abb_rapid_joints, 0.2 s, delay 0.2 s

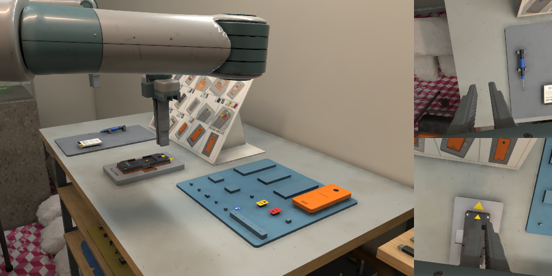R joints 86 50 -89 115 -94 89 -88, 546 -260 80, 0 -1 -100, -46 -89 1, 8. L joints 98 25 -97 71 98 -88 -159, 733 172 158, 0 -1 -100, -42 -91 1, 23. Torso joints 707. Base. Camera -183 -811 402, 82 47 -33, 50 -87 0
T_ROB_R: MoveAbsJ [85.5,50.2,-89.1,115.1,-94.0,89.5,-87.6], vmax, fine, tool0;
T_ROB_R: g_MoveTo 7.6;
T_ROB_L: MoveAbsJ [97.7,25.1,-96.9,71.1,97.9,-88.5,-159.4], vmax, fine, tool0;
T_ROB_L: g_MoveTo 22.6;
Set_torso [706.7];
Set_base [0.0,0.0,0.0];

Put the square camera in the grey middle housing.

T_ROB_R: MoveAbsJ [83.0,48.4,-89.9,114.4,-96.8,87.4,-86.4], vmax, fine, tool0;
T_ROB_R: g_MoveTo 7.1;
T_ROB_L: MoveAbsJ [97.7,25.2,-96.8,71.2,97.9,-88.4,-159.4], vmax, fine, tool0;
